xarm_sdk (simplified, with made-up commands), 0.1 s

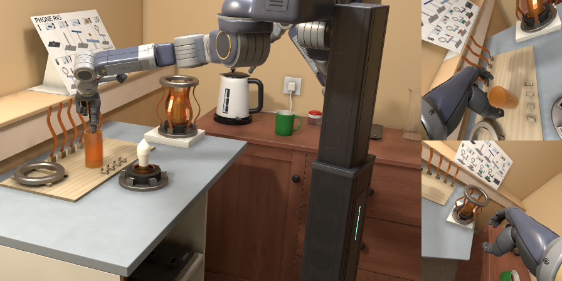R 404 -338 302, 20 1 -98, 98 0 20, 46, tips 15 16 124, 23 77 125, 6 77 125, -10 41 66, -21 39 59. L 647 150 146, 0 0 -100, -72 69 0, 80, tips 15 1 124, 24 -95 125, 7 -94 125, -10 -40 66, -21 -39 59. Base. Camera -532 1236 637, 53 -79 -32, -82 -57 4
right.set_servo_cartesian([403.9, -338.1, 302.1, 168.6, -0.3, 89.9])
right.set_gripper_position(409)
right.move_thumb(15.0, 15.8, 124.2)
right.move_index(23.4, 76.7, 125.0)
right.move_middle(5.9, 77.2, 124.9)
right.move_ring(-9.8, 40.6, 65.7)
right.move_little(-21.0, 39.2, 59.3)
left.set_servo_cartesian([646.5, 150.1, 146.1, 179.9, -0.2, -133.8])
left.set_gripper_position(711)
left.move_thumb(15.1, 0.8, 124.4)
left.move_index(23.9, -94.6, 125.0)
left.move_middle(6.8, -94.4, 125.3)
left.move_ring(-9.9, -39.9, 66.0)
left.move_little(-21.2, -39.1, 59.5)
base.move(0.0, 0.0, 0.0)

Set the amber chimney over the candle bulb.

right.set_servo_cartesian([403.7, -338.1, 302.0, 168.7, -0.3, 89.8])
right.set_gripper_position(410)
right.move_thumb(14.7, 15.8, 124.1)
right.move_index(23.5, 77.3, 125.0)
right.move_middle(5.8, 76.6, 125.0)
right.move_ring(-9.8, 40.6, 65.8)
right.move_little(-20.7, 39.2, 59.3)
left.set_servo_cartesian([646.6, 151.0, 141.4, 179.9, -0.2, -133.8])
left.set_gripper_position(694)
left.move_thumb(15.1, -1.6, 124.4)
left.move_index(23.8, -91.1, 124.9)
left.move_middle(6.4, -92.0, 125.3)
left.move_ring(-10.0, -40.0, 65.7)
left.move_little(-20.7, -38.9, 59.5)
